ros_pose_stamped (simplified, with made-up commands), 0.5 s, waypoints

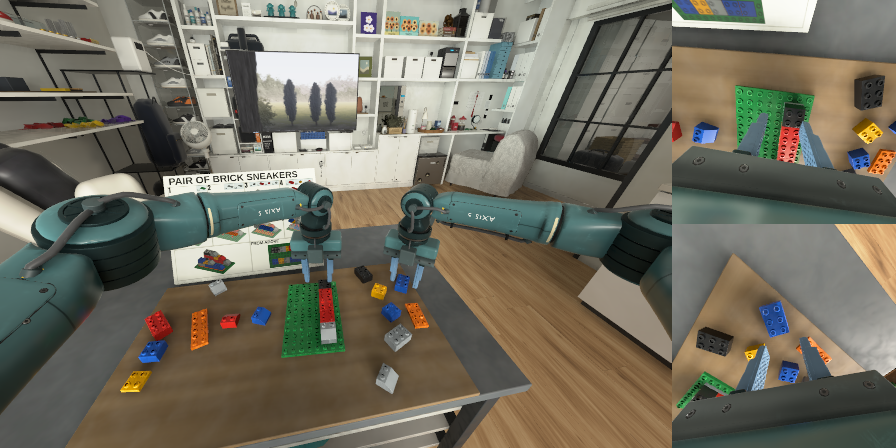R 500 -245 67, -1 0 -100, -59 -81 1, 44. L 537 -35 71, 0 0 -100, -15 -99 0, 44. Base. Camera 119 -14 463, 85 -13 -50, -15 -99 0
right_pose: {position: {x: 0.5000, y: -0.2450, z: 0.0665}, orientation: {x: 0.951, y: -0.310, z: -0.004, w: 0.002}}
right_gripper: {position: 0.0438}
left_pose: {position: {x: 0.5374, y: -0.0349, z: 0.0708}, orientation: {x: 0.997, y: -0.074, z: 0.000, w: 0.002}}
left_gripper: {position: 0.0445}
base: {forward: 0.0000, left: 0.0000, turn_left: 0.000}

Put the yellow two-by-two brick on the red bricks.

right_pose: {position: {x: 0.5043, y: -0.2227, z: 0.0633}, orientation: {x: 0.951, y: -0.309, z: -0.004, w: 0.002}}
left_pose: {position: {x: 0.5227, y: 0.0828, z: 0.0694}, orientation: {x: 0.901, y: -0.434, z: 0.002, w: 0.002}}
base: {forward: -0.0001, left: 0.0002, turn_left: 0.000}
